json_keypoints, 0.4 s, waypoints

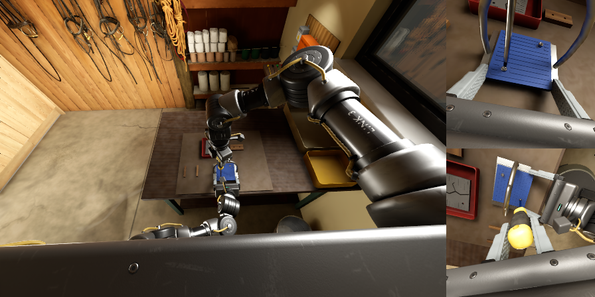R 474 -7 213, 0 -1 -100, -88 -48 0, 32. L 458 -33 34, 82 0 -57, 1 -100 0, 101. Base. Head -2 55. Camera 122 -3 818, 57 -2 -82, -4 -100 0
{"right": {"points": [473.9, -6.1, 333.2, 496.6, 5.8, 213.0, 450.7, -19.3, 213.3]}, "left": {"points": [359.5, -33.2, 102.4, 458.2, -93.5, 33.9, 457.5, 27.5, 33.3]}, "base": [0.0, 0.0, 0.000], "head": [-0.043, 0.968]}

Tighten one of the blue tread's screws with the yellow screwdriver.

{"right": {"points": [474.2, -6.1, 333.8, 475.8, 3.5, 213.7, 473.2, -16.8, 213.8]}, "left": {"points": [359.3, -33.3, 102.3, 458.1, -88.8, 34.0, 457.5, 22.7, 33.5]}}
